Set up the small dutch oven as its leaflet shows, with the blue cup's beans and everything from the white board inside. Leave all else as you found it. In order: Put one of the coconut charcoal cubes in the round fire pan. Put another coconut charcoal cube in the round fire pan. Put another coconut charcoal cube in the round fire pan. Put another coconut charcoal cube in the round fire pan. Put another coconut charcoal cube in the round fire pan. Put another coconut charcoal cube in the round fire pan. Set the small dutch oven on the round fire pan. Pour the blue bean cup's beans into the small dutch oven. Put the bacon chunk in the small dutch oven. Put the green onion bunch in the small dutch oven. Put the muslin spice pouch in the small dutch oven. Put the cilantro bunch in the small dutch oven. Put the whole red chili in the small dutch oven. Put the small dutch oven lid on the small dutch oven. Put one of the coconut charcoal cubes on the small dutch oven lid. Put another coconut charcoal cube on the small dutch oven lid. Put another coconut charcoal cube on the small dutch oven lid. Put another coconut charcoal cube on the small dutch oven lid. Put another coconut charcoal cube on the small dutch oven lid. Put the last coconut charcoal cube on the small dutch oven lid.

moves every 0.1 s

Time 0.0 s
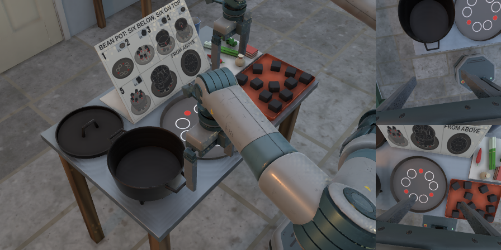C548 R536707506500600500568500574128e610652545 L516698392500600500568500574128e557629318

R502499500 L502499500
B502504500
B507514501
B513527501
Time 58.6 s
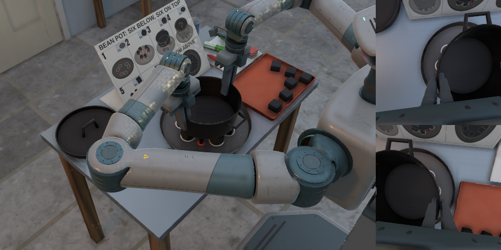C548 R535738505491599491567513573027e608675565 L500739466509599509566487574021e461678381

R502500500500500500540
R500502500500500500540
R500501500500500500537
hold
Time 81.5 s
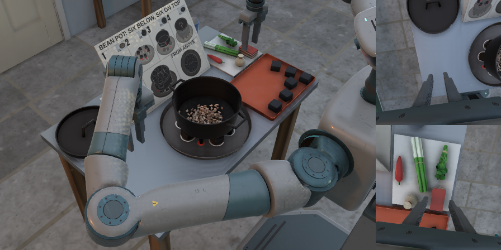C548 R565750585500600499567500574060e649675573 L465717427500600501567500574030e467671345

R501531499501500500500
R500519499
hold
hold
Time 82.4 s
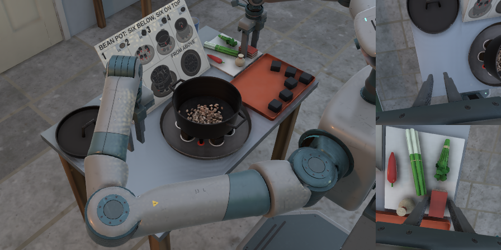C548 R565757585500600500567500574057e649679573 L465717427500600501567500574030e467671345

R501499499
R501499499500500500497
hold
R501499500500500500497
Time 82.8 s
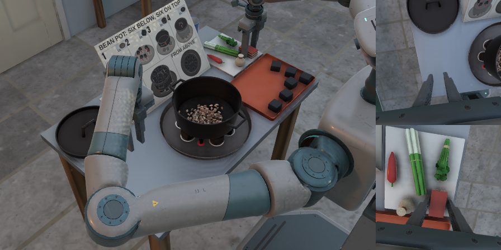C548 R565757585500600500567500574051e649679573 L465717427500600501567500574030e467671345

hold
R501499499500500500497
hold
R500499499500500500497
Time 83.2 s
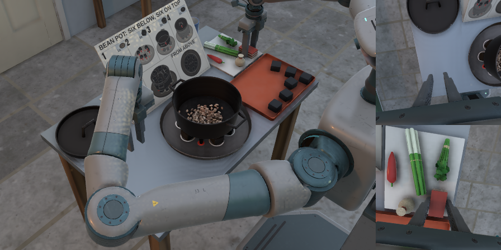C548 R565757585500600500567500574045e649679573 L465717427500600501567500574030e467671345

hold
R500499500500500500497
hold
R501499499500500501497
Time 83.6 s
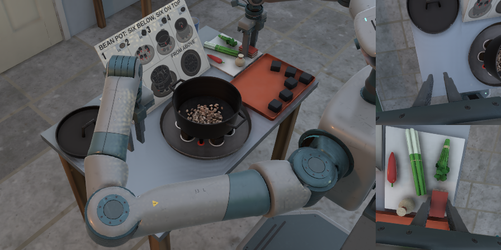C548 R565757585501600500567500574040e649679573 L465717427500600501567500574030e467671345

hold
R501497499
R501487500
R500474499500500500497
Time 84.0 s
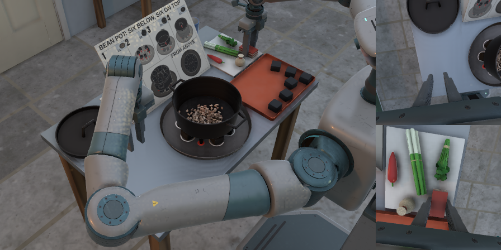C548 R565756585500600500567500574038e649679573 L465717428500600501567500574030e467671345

R498457491
R495446481500499500500e494474498
R489445466500497500500
R485449453500496499500
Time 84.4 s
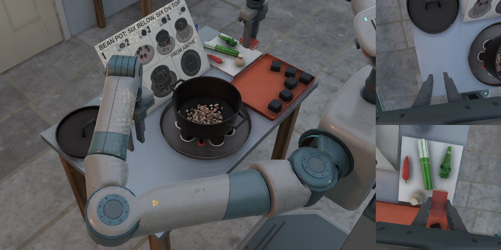C548 R564742580499600500566500575038e649672572 L465717428499600501567500574030e467671345

R482457442500495499500
R480463437500495499500
R479468434500495500500e470480495
R479473432500495500500e467481494
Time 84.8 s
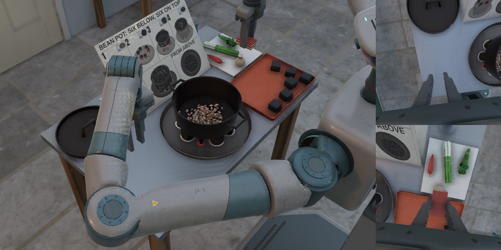C548 R558731564500600501563499578038e642665571 L465717427500600501567500574030e467671345

R478477430499495500500e463480492
R478481428499495500500
R477485428499495500500
R477488427499495500500
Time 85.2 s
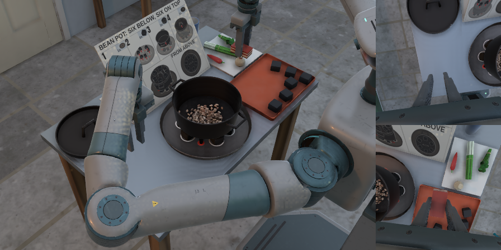C548 R550723540500600501558499582038e630659568 L465717427500600501567500574030e467671345

R477490428499495500500e449485484
R478492427499495500500e447485481
R478493427500495500500e446485478
R478494427500495500500e443487474
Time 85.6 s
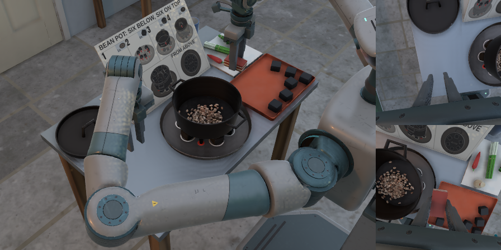C548 R543720517500600501553499585038e614654563 L465717427500600501567500574030e467671345

R477495427499495500500e443488471
R477497427499495500500e443490468
R477504428499495501500e443495466
R479514432499496501500e445501465
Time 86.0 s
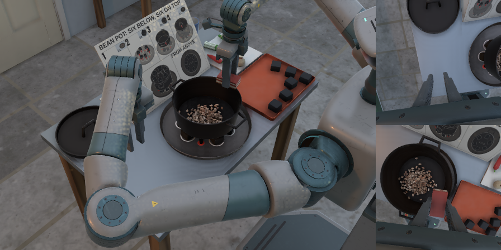C548 R536720497501600501549499587038e596650553 L465717427500600501567500574030e467671345

R484532446499497501500
R489547462499498500500
R495553479
R499551490
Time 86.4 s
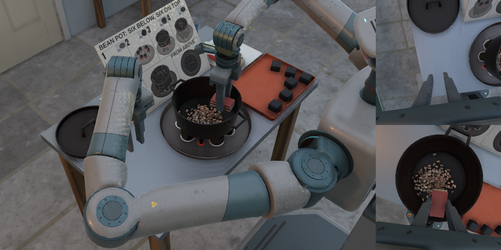C548 R530732480501600501546499589038e583656545 L465717427500600501567500574030e467671345

R501541496
R502530498500499501500
R501518499
hold
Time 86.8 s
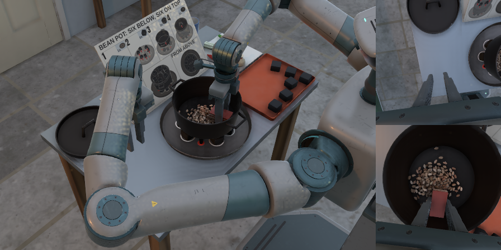C548 R530743479500600500546500589038e580663546 L465717427500600501567500574030e467671345

hold
hold
hold
hold
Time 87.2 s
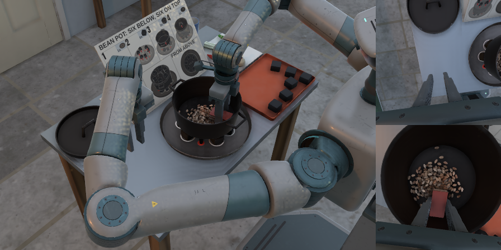C548 R530744479500600500545500589038e580664546 L465717427500600501567500574030e467671345

hold
hold
hold
hold
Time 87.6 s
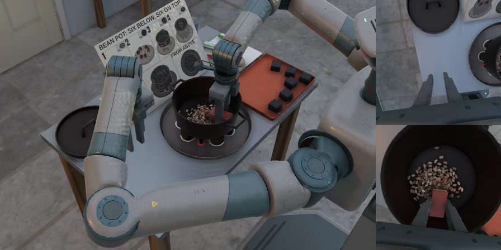C548 R530744479500600500545500589038e580664546 L465717427500600501567500574030e467671345

hold
hold
hold
hold
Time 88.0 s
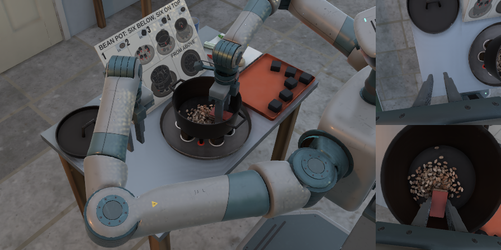C548 R530744479500600500545500589038e580664546 L465717427500600501567500574030e467671345

hold
hold
hold
R501500500500500500512
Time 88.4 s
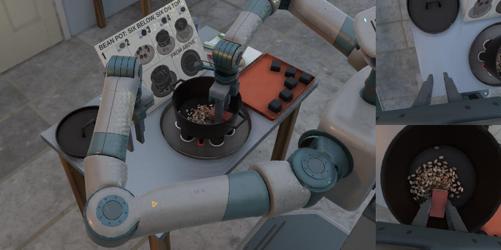C548 R530744479500600500545500589038e580664546 L465717427500600501567500574030e467671345

hold
hold
hold
R502498500
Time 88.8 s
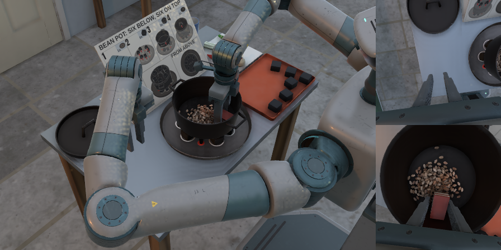C548 R530744479500600500545500589050e580664546 L465717427500600501567500574030e467671345

R502491500
R502479500e503486499
R501463500e506475498
R501448501
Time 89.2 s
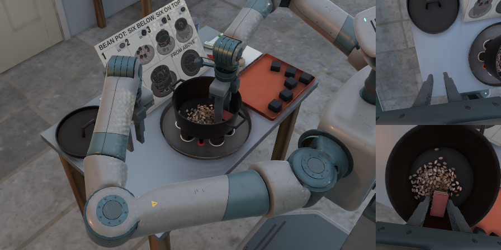C548 R530740479500600500545500589050e581660545 L465717427500600501567500574030e467671345

R502443512
R503445527500500501500
R505458545501500502500
R506472559501500503500
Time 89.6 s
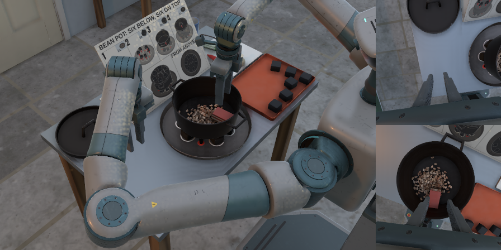C548 R530725483499600501545500589050e588651548 L465717427500600501567500574030e467671345

R506486567502500503500e543502528
R506495571502500503500e544507528
R506500572502500503500e543510526
R506503573502500503500e543514525
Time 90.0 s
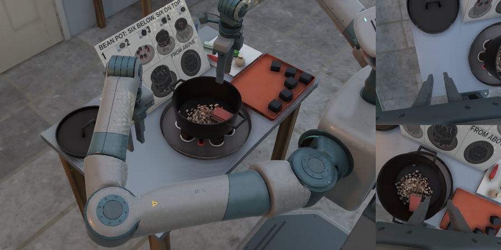C548 R532720507496600502545500589050e602652557 L465717427500600501567500574030e467671345

R507505574502500504500e541515522
R507506574503500504500
R507506574
R507506573503500503500
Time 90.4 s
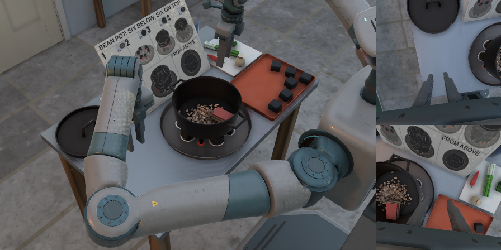C548 R533722530492600504545500589050e615657564 L465717427500600501567500574030e467671345

R507507572502500503500
R506508573503500504500
R506509573503500504500
R506511573503500504500e524514508
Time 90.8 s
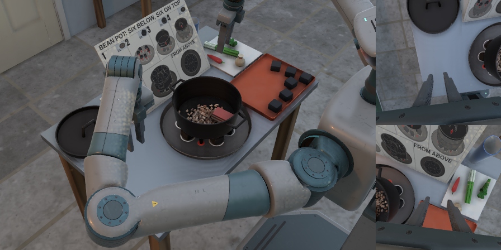C548 R534724553488599505545500589050e625662568 L465717427500600501567500574030e467671345

R506513572503500504500e522515507
R506514571503500505500e518515506
R506518567e515517505
R505524562502500504500e510518504
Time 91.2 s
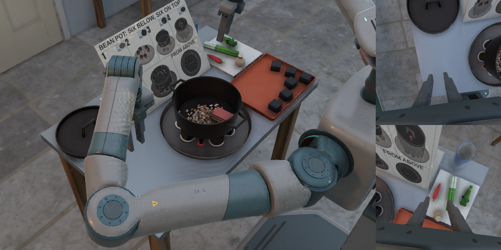C548 R536729575484598507545501589050e632667570 L465717427500600501567500574030e467671345

R505528548502500503500
R503529531
R502522516
hold
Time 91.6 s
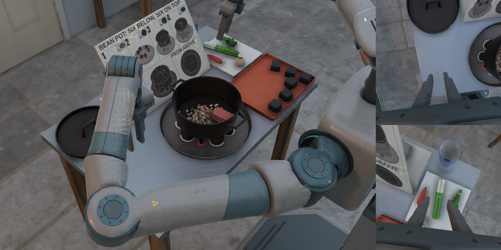C548 R537738587482598508545500589050e634672571 L465717428500600501567500574030e467671345

R501505502
hold
hold
hold
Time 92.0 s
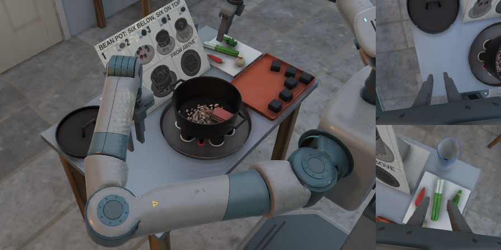C548 R537739588482598509545500589050e634673571 L465717427500600501567500574030e467671345

R500509499500501501500
R500521498
R500534498
R500541499
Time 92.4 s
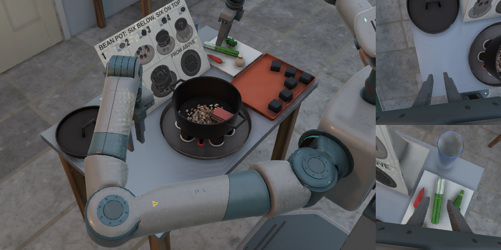C548 R536746588481598509545501589050e634675572 L465717427500600501567500574030e467671345

R501539499501500500500
R501531499
R501519499
hold
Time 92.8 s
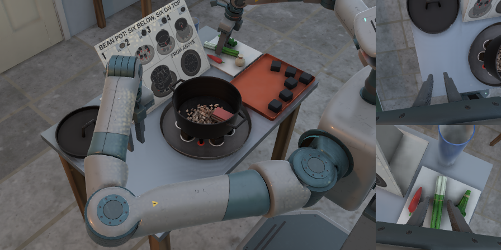C548 R536755588481598510545500589050e633681572 L465717427500600501567500574030e467671345

hold
hold
hold
R501499499500500500497
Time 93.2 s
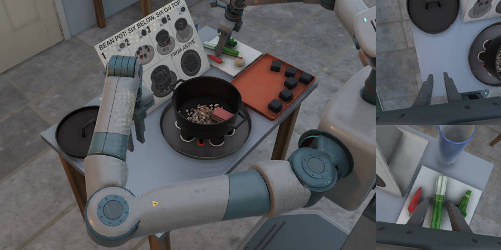C548 R536756588481598510545500589048e633681572 L465717427500600501567500574030e467671345

hold
R501499499500500500497
hold
R501499500500500501497
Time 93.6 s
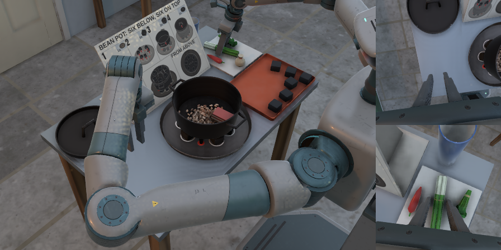C548 R536756588481598510545500589041e633681572 L465717427500600501567500574030e467671345

hold
R501499500500500500497
hold
R500499499500500500497
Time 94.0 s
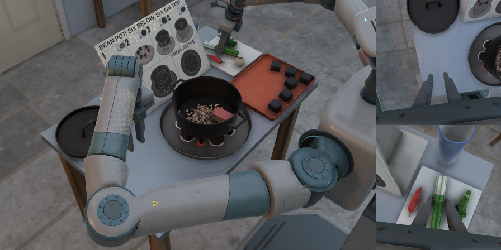C548 R536756588481598510545500589035e634681572 L465717427500600501567500574030e467671345

hold
R501499500500500500497
hold
R501499500500500500497
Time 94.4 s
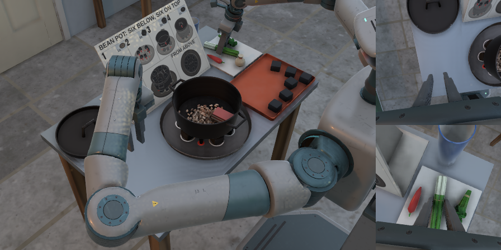C548 R536756588481598510545500589032e634681572 L465717427500600501567500574030e467671345

hold
R501499499500500500497
hold
R501497499
R501487500
R501474499
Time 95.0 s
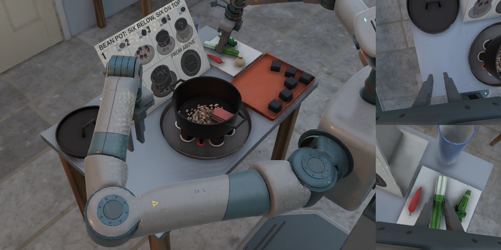C548 R536755588481598510545500589029e634681572 L465717427500600501567500574030e467671345

R501456497
R501443493e499472498
R500435484e498468497
R498435473e496468496
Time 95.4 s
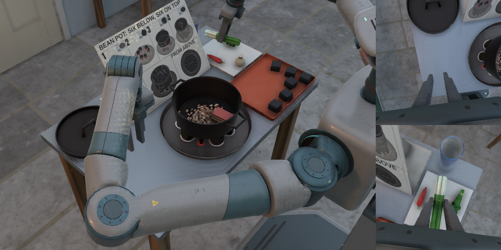C548 R536738585481598510545500589029e634673571 L465717427500600501567500574030e467671345

R495444458e492471495
R492456446e487475494
R489469437e483481494
R486479431e477483493
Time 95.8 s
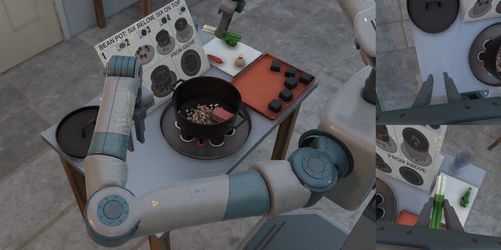C548 R533724569481598510545500589029e632665570 L465717427500600501567500574030e467671345

R485486428
R484490427
R484493427
R484494427
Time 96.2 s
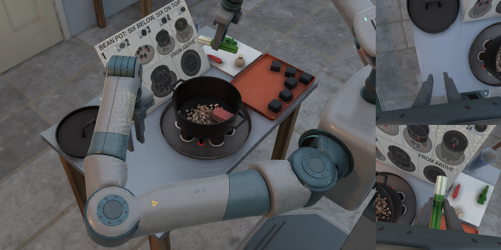C548 R528721546481598510545499589029e623660567 L465717427500600501567500574030e467671345

R484495427e461487485
R485495426
R485495426
R485495426
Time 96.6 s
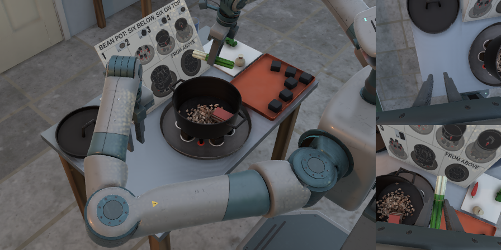C548 R524720526481598510546499589029e610656562 L465717427500600501567500574030e467671345

R484494427
R484494427
R484496427e451487467
R485500427e451489464
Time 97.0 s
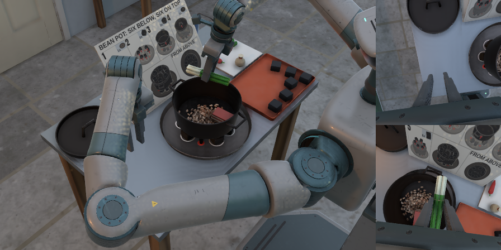C548 R517719500481598510545499589029e594652552 L465717427500600501567500574030e467671345

R485507428e451494462
R486517432e452503463
R489533446e459515471
R493547463e468525481
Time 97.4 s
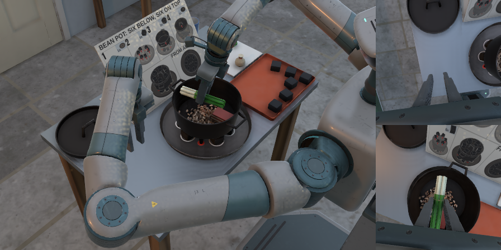C548 R513725480482598510546499589029e579651540 L465717427500600501567500574030e467671345

R497552479
R500549490
R501539496
R502529499
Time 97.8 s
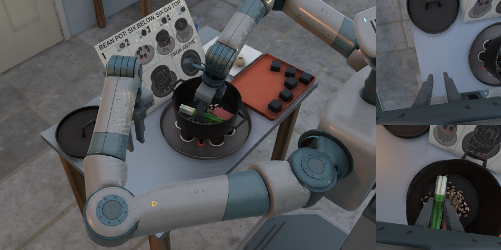C548 R512740476482598510545499589029e573660538 L465717427500600501567500574030e467671345

R501517500
hold
hold
hold
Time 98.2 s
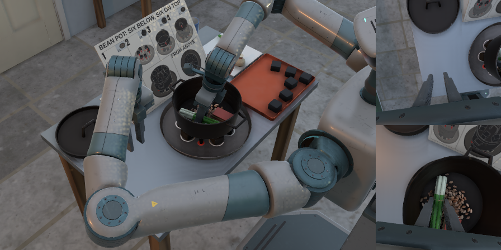C548 R512743476481598510545500589029e572662538 L465717427500600501567500574030e467671345

hold
hold
hold
R502499501
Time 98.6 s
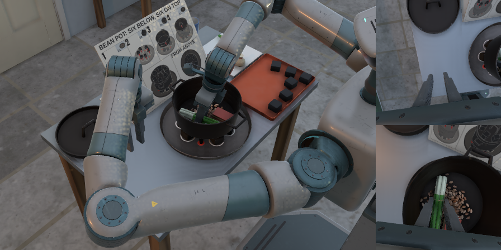C548 R512743476481598510545500589029e572663538 L465717427500600501567500574030e467671345

hold
hold
hold
hold
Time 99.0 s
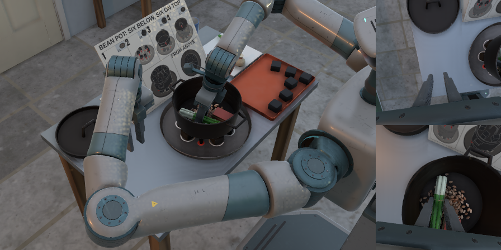C548 R512743476481598510545500589029e573663538 L465717427500600501567500574030e467671345

hold
hold
hold
hold
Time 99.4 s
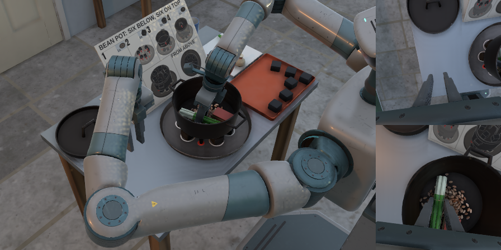C548 R512743476481598510545500589029e573663538 L465717427500600501567500574030e467671345

R501500500
hold
R501500500500500500513
hold
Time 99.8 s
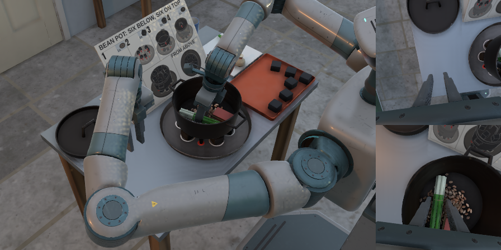C548 R512744476481598510545500589042e573663538 L465717427500600501567500574030e467671345

hold
hold
R501496500
R501486500
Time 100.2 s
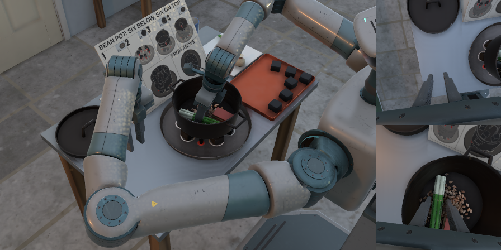C548 R512744476482598510545500589042e573663538 L465717427500600501567500574030e467671345

R501473500
R502456501
R504445505
R510443518499500500500
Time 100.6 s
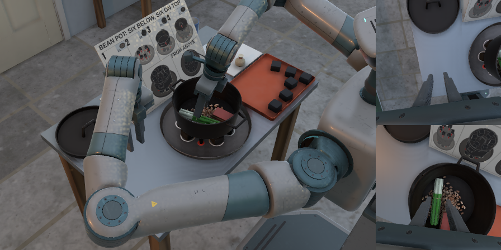C548 R513730477481598510545500589042e575656538 L465717427500600501567500574030e467671345

R518451534499500498500
R526466549498500497500e543487531
R530480559498500497500e549496536
R532492564498500496500e551505538
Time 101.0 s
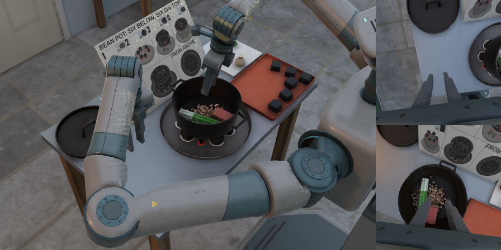C548 R520720492484598508545500589042e587650547 L465717427500600501567500574030e467671345

R533500565498500496500e552511537
R534504565498500496500
R534506566499500496500
R534507566499500496500
